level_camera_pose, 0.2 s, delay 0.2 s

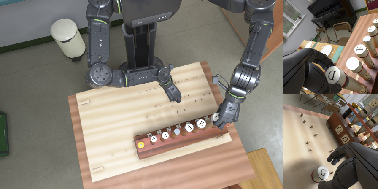R 160 1073 368, 0 100 0, 72 0 -69, 44, tips 13 11 104, 20 68 105, 6 68 105, -8 34 55, -18 33 50. L 284 794 185, 0 100 1, 24 -1 97, 31, tips 12 -17 104, 20 -62 105, 5 -61 105, -9 -36 47, -18 -35 43. Base. Camera 1133, -1 94 33, 100 1 0
R540768342500600500572500431044t500500500i500500500m500500500r500500500l500500500 L571698296500600501524499597031t500500500i500500500m500500500r500500500l500500500 B500500500

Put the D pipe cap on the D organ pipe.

R540775342500600500572500431044 L571704296500600502524498597016t504466487i497519494m500518494r500501499
